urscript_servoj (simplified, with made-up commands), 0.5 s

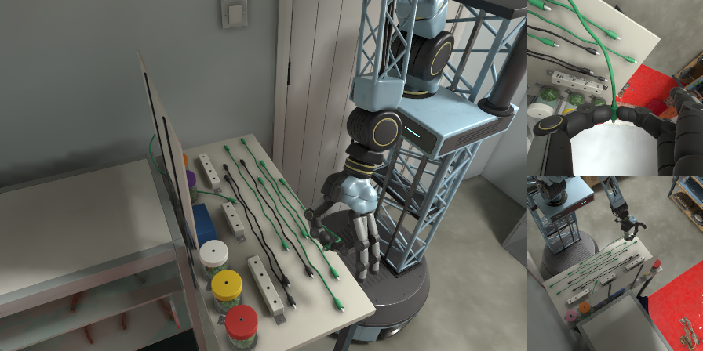R joints -13 28 22 136 43 -15 -122, 542 303 1024, 41 24 -88, -33 94 10, 5, tips 0 -17 157, 30 97 176, 0 12 160, -30 95 176. Torso joints 625. Camera 910 665 1678, -36 -65 -67, -88 47 1
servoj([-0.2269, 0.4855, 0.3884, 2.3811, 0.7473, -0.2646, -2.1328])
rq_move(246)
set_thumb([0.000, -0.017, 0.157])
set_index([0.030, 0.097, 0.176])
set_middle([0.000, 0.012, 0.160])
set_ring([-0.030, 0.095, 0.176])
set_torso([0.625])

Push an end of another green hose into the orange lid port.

servoj([-0.2700, 0.3064, 0.3692, 2.4211, 1.1489, -0.4926, -2.0559])
rq_move(255)
set_thumb([0.000, -0.002, 0.148])
set_middle([0.000, -0.012, 0.143])
set_ring([-0.030, 0.094, 0.176])
set_torso([0.626])
